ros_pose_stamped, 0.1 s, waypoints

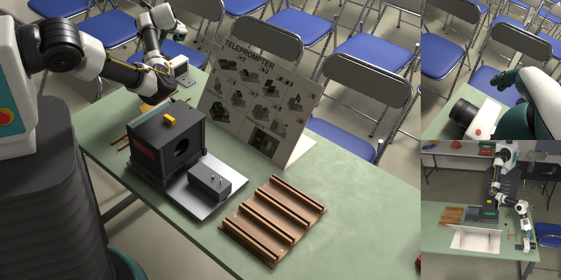R 523 -546 183, 28 21 -94, 60 -80 0, 96, tips 15 -12 123, 24 106 124, 7 106 125, -10 40 66, -21 39 59. Base. Camera -915 -244 1067, 68 -23 -69, -31 -95 0
pose: {position: {x: 0.5226, y: -0.5458, z: 0.1830}, orientation: {x: -0.934, y: -0.309, z: -0.168, w: 0.055}}
gripper: {position: 0.0960}
thumb: {thumb_x: 0.0153, thumb_y: -0.0121, thumb_z: 0.1230}
index: {index_x: 0.0236, index_y: 0.1060, index_z: 0.1241}
middle: {middle_x: 0.0065, middle_y: 0.1063, middle_z: 0.1251}
ring: {ring_x: -0.0096, ring_y: 0.0405, ring_z: 0.0660}
little: {little_x: -0.0215, little_y: 0.0388, little_z: 0.0593}
base: {forward: 0.0000, left: 0.0000, turn_left: 0.000}

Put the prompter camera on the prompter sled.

pose: {position: {x: 0.5311, y: -0.5790, z: 0.1332}, orientation: {x: -0.955, y: -0.242, z: -0.168, w: 0.043}}
thumb: {thumb_x: 0.0153, thumb_y: -0.0122, thumb_z: 0.1230}
index: {index_x: 0.0237, index_y: 0.1061, index_z: 0.1240}
middle: {middle_x: 0.0066, middle_y: 0.1064, middle_z: 0.1251}
ring: {ring_x: -0.0096, ring_y: 0.0405, ring_z: 0.0655}
little: {little_x: -0.0213, little_y: 0.0388, little_z: 0.0593}
base: {forward: 0.0002, left: -0.0001, turn_left: 0.001}
